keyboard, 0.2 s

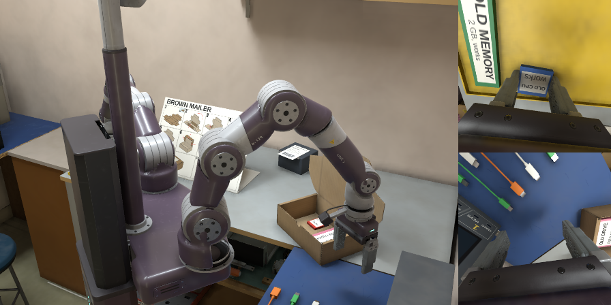R 304 733 912, 1 100 0, -47 0 88, 92. L -468 854 1642, 0 100 -1, 52 0 85, 51. Camera 874, 0 44 90, 100 1 0

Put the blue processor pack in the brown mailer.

L> x10
